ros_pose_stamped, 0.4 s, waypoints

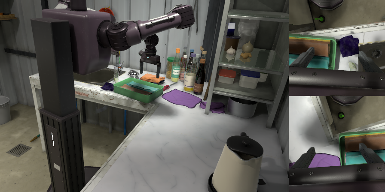R 429 -178 224, 1 0 -100, 4 100 0, 110. L 440 143 224, 0 0 -100, 4 100 0, 110. Camera -711 -839 676, 78 47 -42, 54 -84 5
right_pose: {position: {x: 0.4286, y: -0.1785, z: 0.2236}, orientation: {x: 0.018, y: 1.000, z: 0.001, w: 0.004}}
right_gripper: {position: 0.1100}
left_pose: {position: {x: 0.4395, y: 0.1429, z: 0.2239}, orientation: {x: 0.019, y: 1.000, z: -0.002, w: 0.002}}
left_gripper: {position: 0.1100}

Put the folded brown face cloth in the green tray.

right_pose: {position: {x: 0.3916, y: -0.1951, z: 0.2414}, orientation: {x: 0.018, y: 1.000, z: 0.000, w: 0.002}}
left_pose: {position: {x: 0.4041, y: 0.1633, z: 0.2415}, orientation: {x: 0.019, y: 1.000, z: -0.003, w: 0.000}}
